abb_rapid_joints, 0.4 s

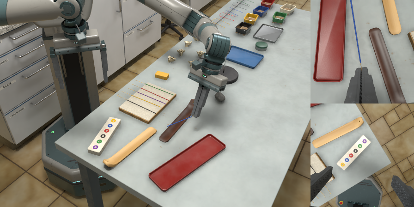R joints 97 8 -85 83 -84 97 -104, 614 53 259, 0 0 -100, 0 -100 0, 128. L joints 48 50 -32 83 74 -93 -40, 674 429 84, 18 -29 -94, -84 -54 1, 1. Torso joints 755. Camera 1474 61 863, -74 20 -65, 26 97 0
T_ROB_R: MoveAbsJ [97.1,7.7,-84.8,82.8,-83.9,96.9,-104.2], vmax, fine, tool0;
T_ROB_R: g_MoveTo 128.0;
T_ROB_L: MoveAbsJ [47.6,50.1,-32.0,83.3,73.6,-92.5,-39.7], vmax, fine, tool0;
T_ROB_L: g_MoveTo 0.9;
Set_torso [755.0];

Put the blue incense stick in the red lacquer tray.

T_ROB_R: MoveAbsJ [97.1,7.7,-84.8,82.9,-83.9,96.9,-104.1], vmax, fine, tool0;
T_ROB_L: MoveAbsJ [66.0,33.8,-46.3,52.9,58.9,-97.2,-54.2], vmax, fine, tool0;
T_ROB_L: g_MoveTo 5.0;
